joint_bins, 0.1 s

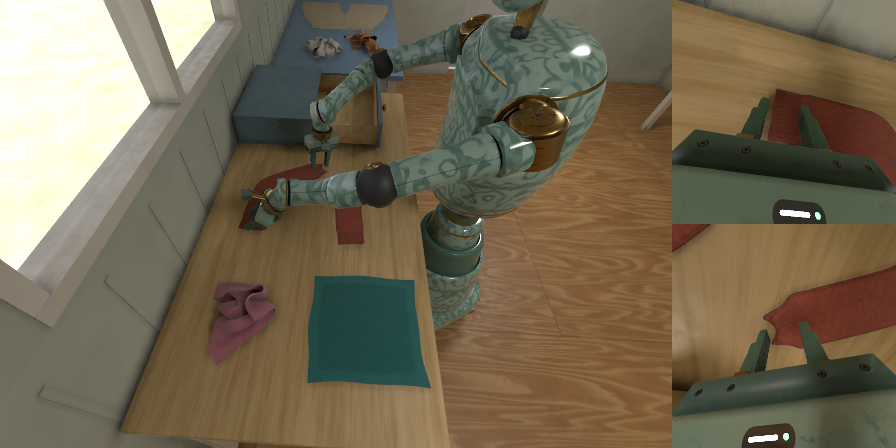R joints 69 25 -85 79 91 -88 -38, 522 -126 28, 7 5 -100, 87 48 9, 42. L joints 81 15 -117 47 65 -27 71, 712 165 35, 66 -11 -74, -8 -99 8, 42. Torso joints 354. Base. Camera 419 797 813, 3 -63 -77, -100 -6 2

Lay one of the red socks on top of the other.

127 127 128 126 127 130 127 97 127 127 128 126 126 129 129 97 128 128 128 128
